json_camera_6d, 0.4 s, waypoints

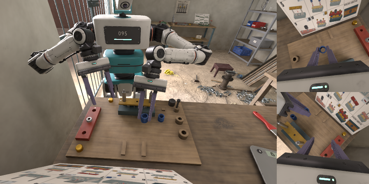R -153 28 557, 23 94 24, -82 32 -47, 76. L 26 104 530, -15 98 14, -96 -18 19, 31. Base. Camera 1390, 3 -80 -60
{"right": {"position": [-0.153, 0.028, 0.557], "rotation": [0.521, 0.091, -0.849, -0.822, 0.320, -0.470], "gripper": 0.076}, "left": {"position": [0.026, 0.104, 0.530], "rotation": [-0.214, 0.107, -0.971, -0.965, -0.180, 0.193], "gripper": 0.031}, "base": [0.000, 0.000, 0.000]}

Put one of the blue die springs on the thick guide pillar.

{"right": {"position": [-0.242, 0.070, 0.536], "rotation": [0.205, 0.186, -0.961, -0.977, 0.103, -0.188], "gripper": 0.076}, "left": {"position": [-0.055, -0.025, 0.588], "rotation": [-0.216, 0.115, -0.970, -0.964, -0.182, 0.193], "gripper": 0.020}, "base": [0.000, 0.000, 0.000]}
